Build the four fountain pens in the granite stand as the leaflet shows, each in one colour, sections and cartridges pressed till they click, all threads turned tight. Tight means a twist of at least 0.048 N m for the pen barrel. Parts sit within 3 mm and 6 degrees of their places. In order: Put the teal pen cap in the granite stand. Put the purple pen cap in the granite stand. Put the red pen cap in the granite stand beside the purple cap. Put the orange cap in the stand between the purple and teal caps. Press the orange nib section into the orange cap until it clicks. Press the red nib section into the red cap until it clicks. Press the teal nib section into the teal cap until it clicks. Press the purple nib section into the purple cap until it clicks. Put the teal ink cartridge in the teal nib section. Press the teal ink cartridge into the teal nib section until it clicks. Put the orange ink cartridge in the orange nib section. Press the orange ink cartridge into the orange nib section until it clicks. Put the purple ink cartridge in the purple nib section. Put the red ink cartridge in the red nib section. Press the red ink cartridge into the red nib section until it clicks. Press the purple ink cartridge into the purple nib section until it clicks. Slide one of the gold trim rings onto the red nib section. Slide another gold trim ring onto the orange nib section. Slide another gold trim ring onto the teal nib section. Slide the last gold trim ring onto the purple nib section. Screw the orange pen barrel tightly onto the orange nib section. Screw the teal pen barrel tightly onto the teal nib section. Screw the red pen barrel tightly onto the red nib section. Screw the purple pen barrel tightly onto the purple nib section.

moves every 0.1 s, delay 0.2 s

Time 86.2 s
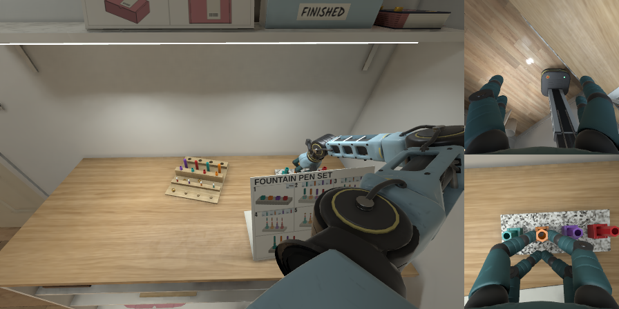C542 R581651390499593537600502499010t518487630i519513631m481505630r481495630e597556308 L381577269500600500570500571112t519566631i519434631m481434631r481566631e391535194 E454541

hold
Rt501511496i499478489
hold
hold
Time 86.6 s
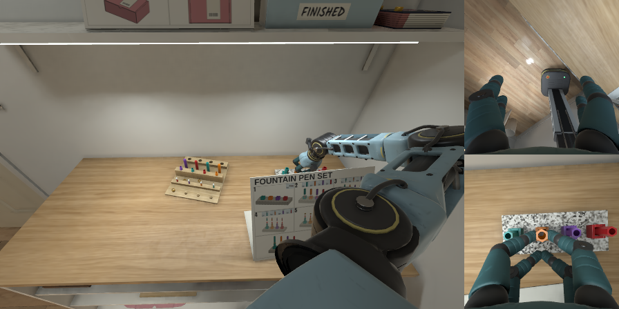C542 R581650390499593537600502499010t518487630i519513631m481505630r481495630e597556308 L381577269500600500570500571112t519566631i519434631m481434631r481566631e391535194 E454541

R500500498
hold
R500501498
R500501499
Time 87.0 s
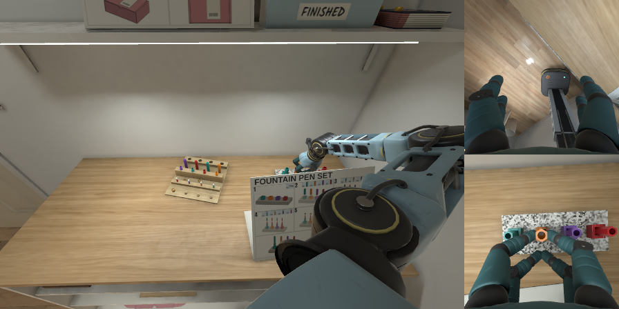C542 R581650390499593537600502499010t519487630i519513631m481505630r481495630e597556308 L381577269500600500570500571112t519566631i519434631m481434631r481566631e391535194 E454541

R500502499
hold
hold
R499500499
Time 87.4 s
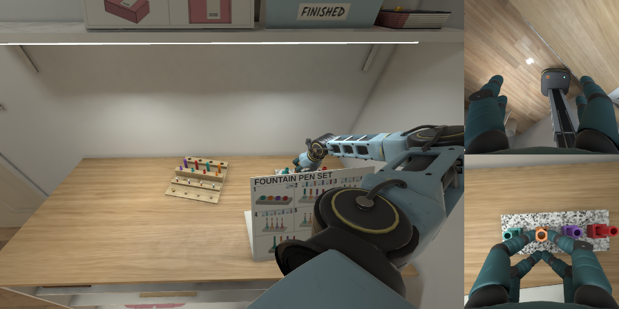C542 R581651390499593537600502499010t519487630i519513631m481505630r481495630e597556308 L381577269500600500570500571112t519566631i519434631m481434631r481566631e391535194 E454541

hold
R500499498
R501499498
hold
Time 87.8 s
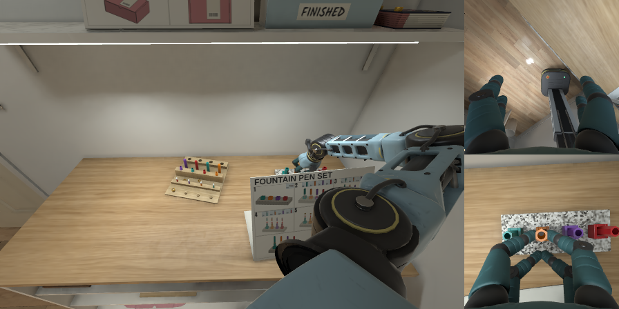C542 R581651390499593537600502499010t519487631i519513631m481505630r481495630e597557308 L381577269500600500570500571112t519566631i519434631m481434631r481566631e391535194 E454541

R501500499
hold
hold
R500501499
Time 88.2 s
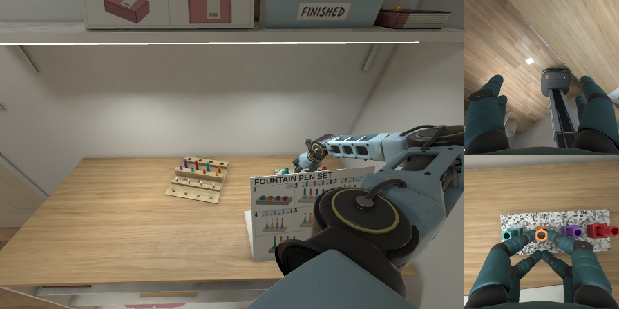C542 R581651390499593537600502499010t519487631i519513631m481505630r481495630e597556308 L381577269500600500570500571112t519566631i519434631m481434631r481566631e391535194 E454541

R500503499
R500504499
R500499499
R500499499
hold
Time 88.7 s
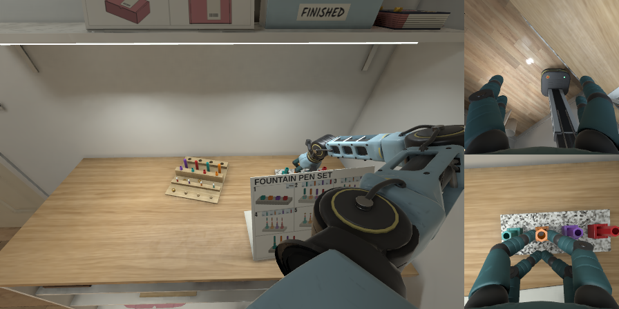C542 R581651391499593538600502499010t519487630i519513631m481505630r481495630e597557309 L381577270500600500570500571112t519566631i519434631m481434631r481566631e391535195 E454541

hold
hold
hold
hold
R500497499
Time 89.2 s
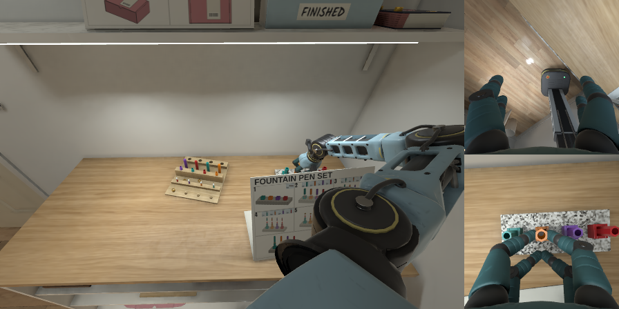C542 R581651390499593537600502499010t519487631i519513631m481505630r481495630e597556309 L381577270500600500570500571112t519566631i519434631m481434631r481566631e391535195 E454541

R500494499
hold
R500496498
hold
hold
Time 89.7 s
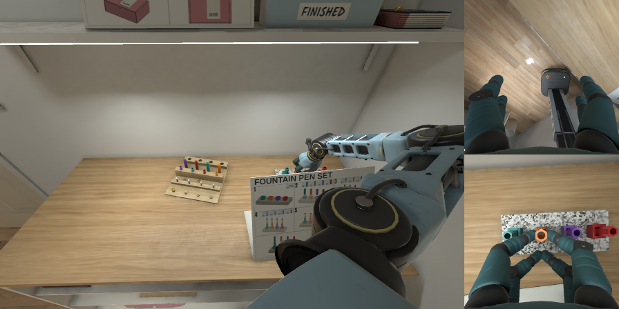C542 R581650390499593537600502499010t519486631i519513631m481505630r481495630e597556308 L381577269500600500570500571112t519566631i519434631m481434631r481566631e391535194 E454541

hold
hold
R500499499500498502500
R501499499501496504500
R501500499
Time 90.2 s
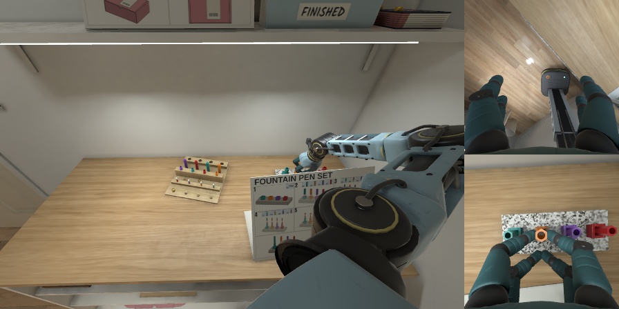C542 R581650390498593537600502499010t519486631i519513631m481505630r481495630e597556308 L381577269500600500570500571112t519566631i519434631m481434631r481566631e391535194 E454541

hold
R500500499t500513495i500479490
R500501499
hold
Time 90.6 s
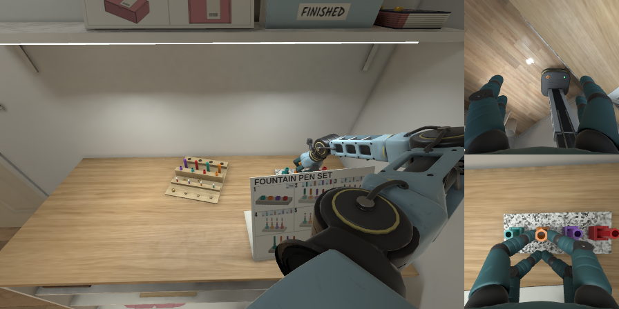C542 R581650390494593538600505502010t519487631i519513631m481505630r481495630e598556307 L381577269500600500570500571112t519566631i519434631m481434631r481566631e391535194 E454541

R500501499
hold
R499500499
hold
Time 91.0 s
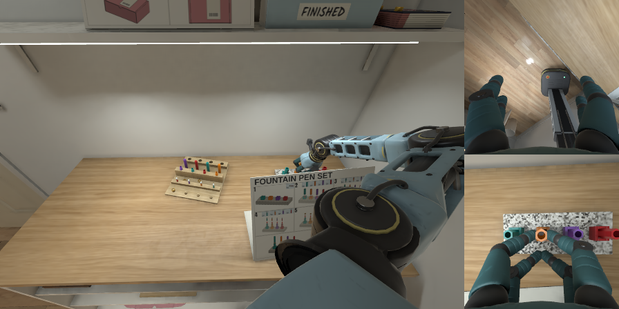C542 R581651390494592538600505502010t519487631i519513631m481505630r481495630e598557307 L381577269500600500570500571112t519566631i519434631m481434631r481566631e391535194 E454541

R500499498
hold
R501499498
R501500499
hold
R500500499
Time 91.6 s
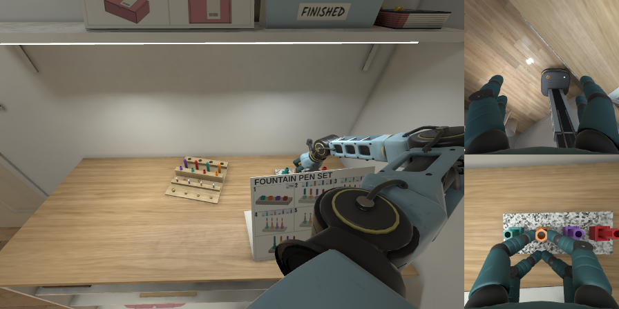C542 R581651390494592538600505502010t519487631i519513631m481505630r481495630e598557308 L381577269500600500570500571112t519566631i519434631m481434631r481566631e391535194 E454541

R500501499
R500502499
R500504499
R500506499
R500499499t499513495i501480491
hold
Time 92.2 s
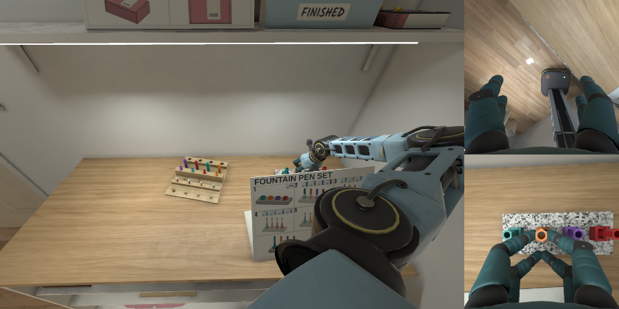C542 R582652391494592538600505502010t519487630i519513631m481505630r481495630e597557309 L381577270500600500570500571112t519566631i519434631m481434631r481566631e391535195 E454541

hold
hold
hold
hold
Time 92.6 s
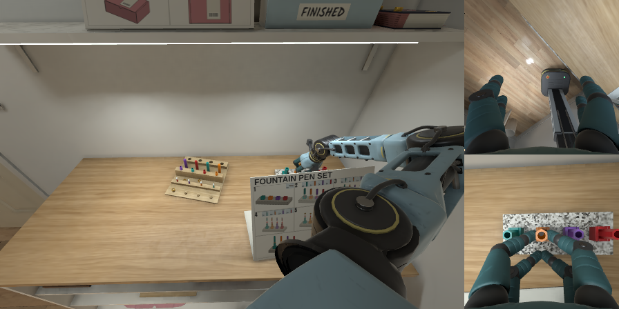C542 R581651391494592538600505502010t518487630i519513631m481505630r481495630e597557308 L381577270500600500570500571112t519566631i519434631m481434631r481566631e391535194 E454541

R500497499
R500494499
hold
hold
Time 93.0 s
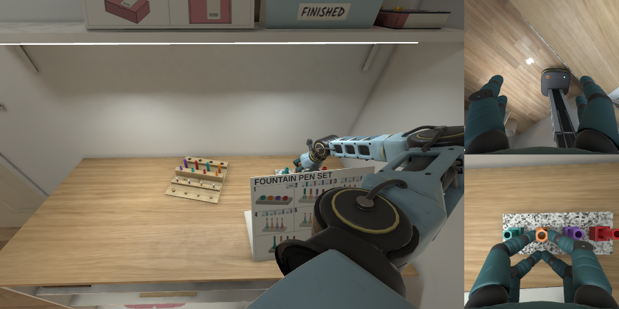C542 R581651391494592538600505502010t518487630i519513631m481505630r481495630e598556308 L381577269500600500570500571112t519566631i519434631m481434631r481566631e391535195 E454541

hold
hold
hold
R500499498499500499500
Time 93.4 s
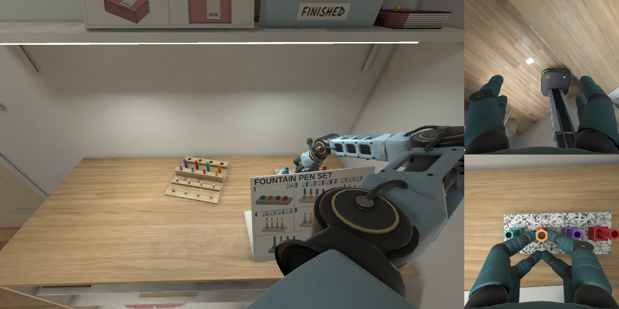C542 R581650390494593538600505502010t518487630i519513631m481505630r481495630e598556307 L381577269500600500570500571112t519566631i519434631m481434631r481566631e391535194 E454541

R500499498499501498500
R500500498498501497500
R500500498499501496500
R499500499499501496500
R499499499499501497500
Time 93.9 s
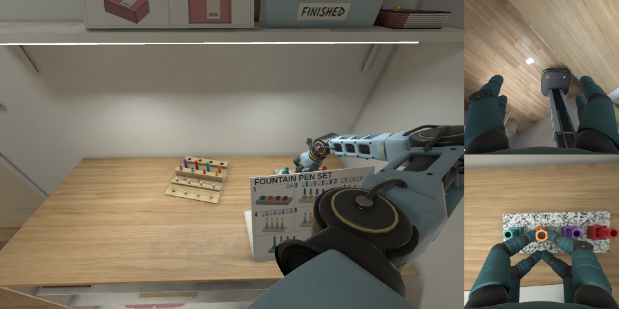C542 R582650390497593536600503502010t518487630i519513631m481505630r481495630e597556308 L381577269500600500570500571112t519566631i519434631m481434631r481566631e391535194 E454541

hold
hold
hold
hold
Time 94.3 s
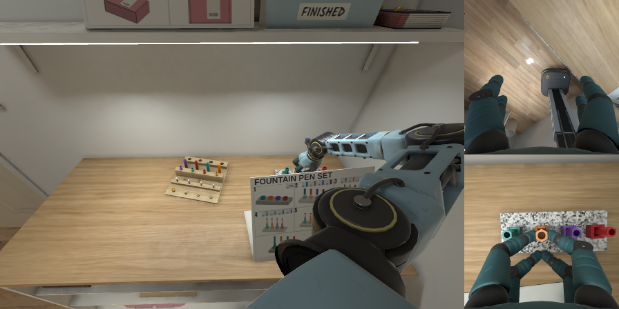C542 R581650390500594535600500500010t518487630i519513631m481505630r481495630e597556309 L381577269500600500570500571112t519566631i519434631m481434631r481566631e391535194 E454541

R500500499
hold
R500501499
hold
R500501499
R500501499
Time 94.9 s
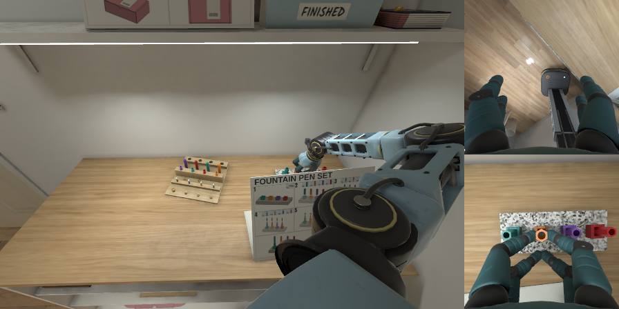C542 R581651390500594535600500500010t518487630i519513631m481505630r481495630e596556309 L381577269500600500570500571112t519566631i519434631m481434631r481566631e391535194 E454541

hold
R500500498
hold
hold
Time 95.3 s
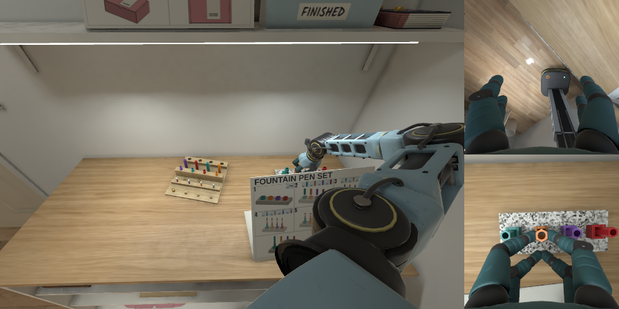C542 R582651390500594535600500500010t518487630i519513631m481505630r481495630e596556310 L381577269500600500570500571112t519566631i519434631m481434631r481566631e391535194 E454541

R500499498
R501499498
hold
R501500499
hold
R499501499
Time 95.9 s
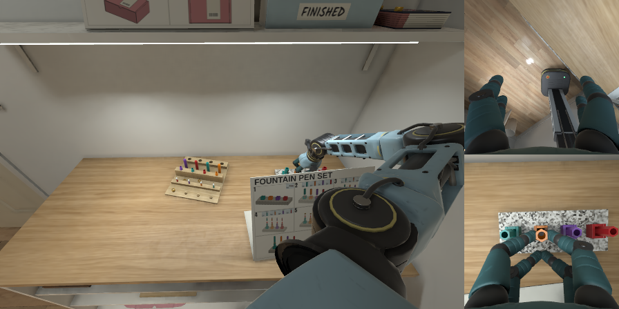C542 R582651390500594535600500500010t518487630i519513631m481505630r481495630e596556309 L381577269500600500570500571112t519566631i519434631m481434631r481566631e391535194 E454541

R499502499
R499503499
R500504499
R500505499
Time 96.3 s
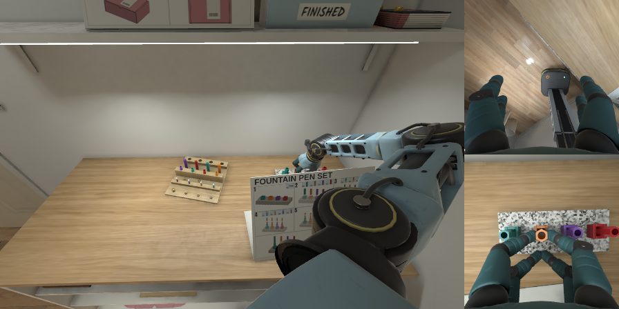C542 R581653390500594535600500500010t518487630i519513631m481505630r481495630e596556310 L381577269500600500570500571112t519566631i519434631m481434631r481566631e391535194 E454541

R500506499
R500506498
R500506498
R500505499
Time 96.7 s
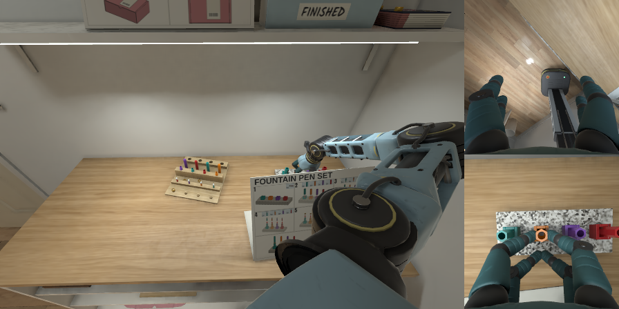C542 R582655390500594535600500500010t518487630i519513631m481505630r481495630e595557311 L381577269500600500570500571112t519566631i519434631m481434631r481566631e391535194 E454541

R500505499
R500504499
hold
R500501499
